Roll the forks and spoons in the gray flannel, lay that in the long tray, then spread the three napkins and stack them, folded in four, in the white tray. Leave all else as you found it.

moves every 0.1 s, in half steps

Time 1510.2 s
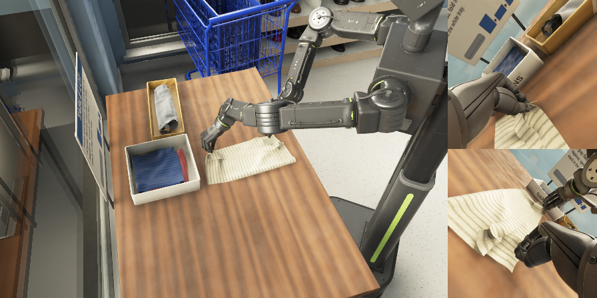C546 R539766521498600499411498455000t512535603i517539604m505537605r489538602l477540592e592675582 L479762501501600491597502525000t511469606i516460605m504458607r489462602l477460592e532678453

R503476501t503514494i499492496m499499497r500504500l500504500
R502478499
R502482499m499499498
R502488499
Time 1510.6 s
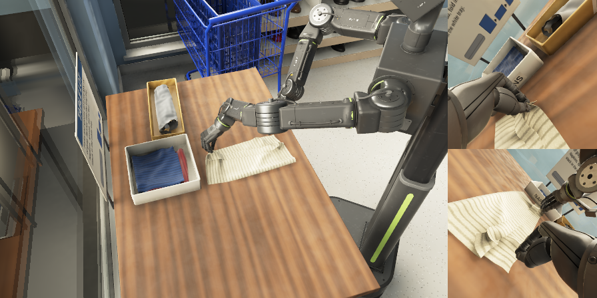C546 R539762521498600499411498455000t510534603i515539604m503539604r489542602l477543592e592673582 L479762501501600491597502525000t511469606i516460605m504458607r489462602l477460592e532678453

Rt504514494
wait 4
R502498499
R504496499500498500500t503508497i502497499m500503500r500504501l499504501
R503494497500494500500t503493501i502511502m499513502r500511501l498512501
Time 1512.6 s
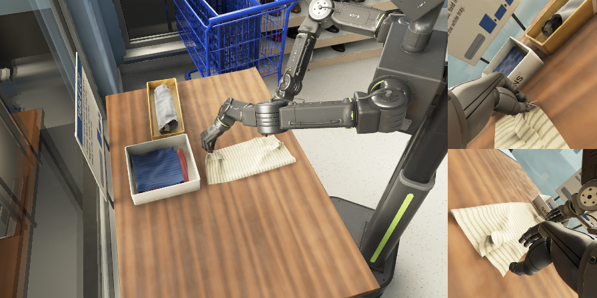C546 R540758519498600499422498438042t512512604i518566606m503567605r489567602l477569592e590665581 L479762501501600491597502525000t511469606i516460605m504458607r489462602l477460592e532678453

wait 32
L504498499
L506498500
L509498501
L512498502
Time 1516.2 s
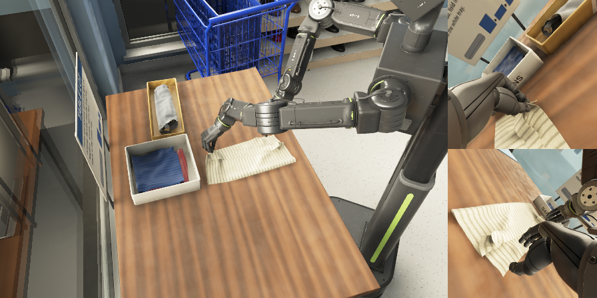C546 R540758519498600499422498438042t512512604i518566606m503567605r489567602l477569592e589664580 L479762501501600491597502525000t511469606i516460605m504458607r489462602l477460592e532678453

L514498503
L516498502
L516498502
L514498503
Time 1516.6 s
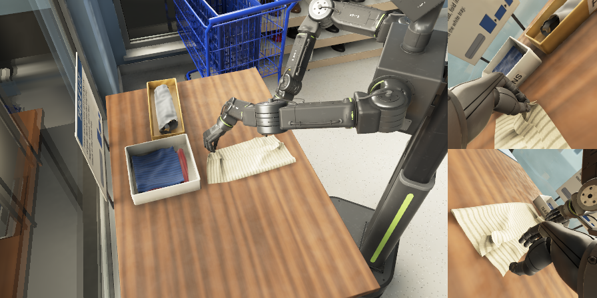C546 R540758519498600499422498437042t512512604i518566606m503567605r489567602l477569592e589664580 L481762502500600491597502525000t511469606i516460605m504458607r489462602l477460592e532678452

L512498502
hold
L506498500
hold
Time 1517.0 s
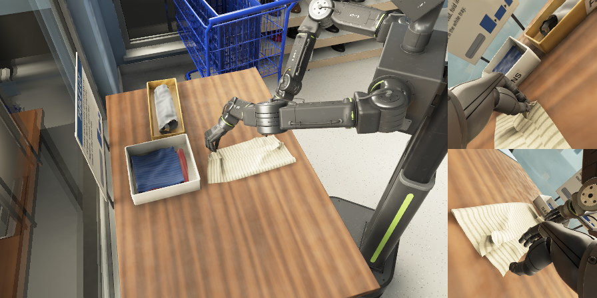C546 R540758519498600499422498438042t512512604i518566606m503567605r489567602l477569592e589664580 L483762502500600491597502525000t511469606i516460605m504458607r489462602l477460592e532677452

hold
hold
R502504499500502500500t500499500i500501499
R500510500500504500500m500501500r500501500l500501500
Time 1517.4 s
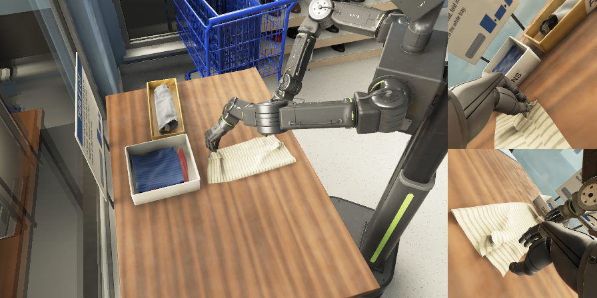C546 R540758519498600499422498438042t512512604i518567605m503567605r489567602l477569592e589664580 L483762502501600491597502525000t511469606i516460605m504458607r489462602l477460592e532677452

R496518501500508500500
R495526504500510500500e498526494
R495528504
R496530501500506500500
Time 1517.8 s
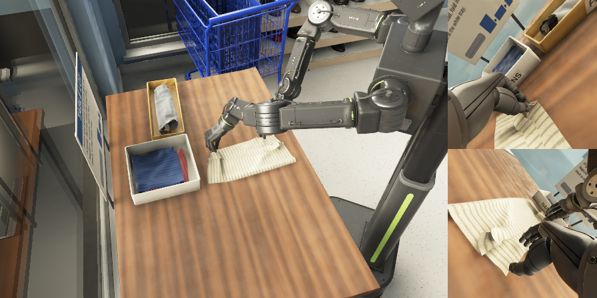C546 R539762519499600499419498441043t512511604i518567605m503568605r489568602l477570592e589668580 L483762502501600491597502525000t511469606i516460605m504458607r489462602l477460592e532677452

R498526501
R500522500
R502518499501502502500
R502516499
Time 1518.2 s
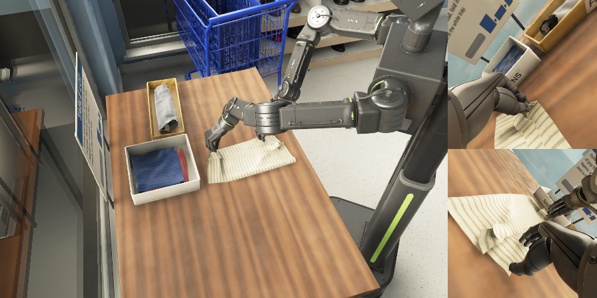C546 R538766520498600499418498443043t512511604i518567605m503568605r489568602l477570592e589672579 L483762502501600491597502525000t511469606i516460605m504458607r489462602l477460592e532677452

R502514499
R503512501
R503510501
R503508501
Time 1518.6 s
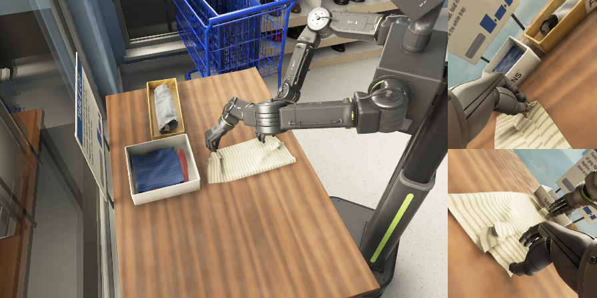C546 R538768520498600499418498443043t512511604i518567605m503568605r489568602l477570592e590674579 L483762502501600491597502525000t511469606i516460605m504458607r489462602l477460592e532677452

hold
hold
Rt501501500i500499500m500499500r500499500
Rt501505500i500495500m500495500r500495500l500496500
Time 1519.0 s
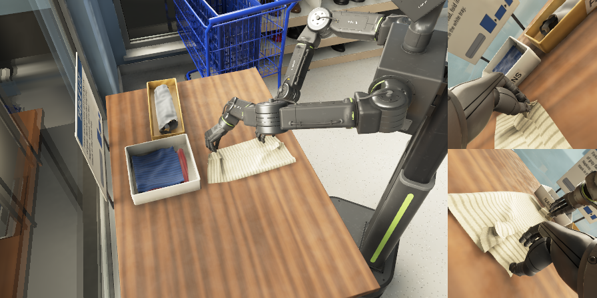C546 R538768520499600500418499443043t512512604i518567605m503567605r489567602l477570592e589674579 L483762502500600491597502525000t511469606i516460605m504458607r489462602l477460592e532678452

hold
Ri500495500m500495500r500495500
R502506499i500496500m500495500r500495500l500497500
Ri500496500m500495500r500495500l500496500
